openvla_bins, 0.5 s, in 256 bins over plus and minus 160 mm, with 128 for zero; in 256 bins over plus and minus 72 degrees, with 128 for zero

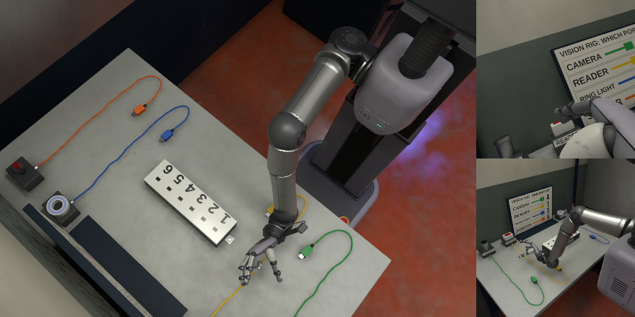R 63 315 1152, 7 96 -26, -92 -4 -40, 81, tips 13 -11 103, 20 89 104, 6 90 105, -8 34 56. Base. Camera 1281, 6 -39 -92

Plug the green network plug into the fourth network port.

146 114 153 145 176 170 255 128 128 128 128 128 128 128 128 128 128 128 128 128 128 128
